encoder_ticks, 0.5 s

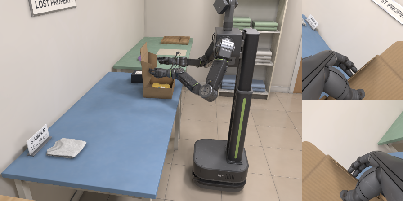R joints 16 32 -43 118 138 51 -19, 559 -107 223, 78 63 0, 63 -78 0, 35, tips 13 15 104, 20 63 105, 6 63 105, -9 34 56, -18 33 50. L joints 14 35 -40 119 138 50 -18, 558 130 224, 79 -61 0, -61 -79 -1, 35, tips 13 -16 105, 20 -63 105, 5 -63 105, -8 -34 55, -18 -33 50. Torso joints 755. Base. Camera 227 1909 821, 17 -89 -42, -98 -19 -1
2235,2412,1559,3387,3615,2633,1833,35,13,15,104,20,63,105,6,63,105,-9,34,56,-18,33,50,2211,2443,1592,3399,3624,2616,1839,35,13,-16,105,20,-63,105,5,-63,105,-8,-34,55,-18,-33,50,755,0,0,2048

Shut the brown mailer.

2231,2432,1576,3379,3616,2615,1850,35,13,15,105,19,63,105,5,63,105,-9,34,56,-18,32,49,2207,2463,1608,3394,3636,2603,1855,34,12,-15,105,19,-62,106,5,-63,105,-8,-34,55,-17,-33,50,755,0,0,2048
